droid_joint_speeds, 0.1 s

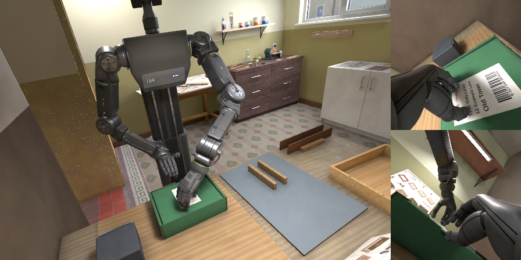R joints -15 20 -54 85 63 63 -51, 341 -74 909, 86 5 -51, 51 3 86, 16, tips 13 25 104, 17 53 105, 3 54 105, -10 54 102, -23 56 92. L joints 45 10 -72 62 69 -43 -33, 498 -69 907, -4 -4 -100, -31 95 -2, 38, tips 12 -14 104, 17 -65 105, 3 -64 105, -11 -66 102, -23 -67 92. Torso joints 918. Base. Camera 1051 -178 1442, -86 27 -43, 35 93 -13

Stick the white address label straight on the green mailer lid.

[0.05, -0.10, 0.08, -0.14, 0.20, -0.26, -0.07, 0.79, 0.000, 0.000, 0.000, 0.000, 0.000, 0.000, 0.000, 0.000, 0.000, 0.000, 0.000, 0.000, 0.000, 0.000, 0.000, 0.00, 0.00, 0.00, 0.01, -0.01, 0.00, 0.01, 0.50, 0.000, 0.000, 0.000, 0.000, 0.000, 0.000, 0.000, 0.000, 0.000, 0.000, 0.000, 0.000, 0.000, 0.000, 0.000, 0.000, 0.000, 0.000, 0.00]
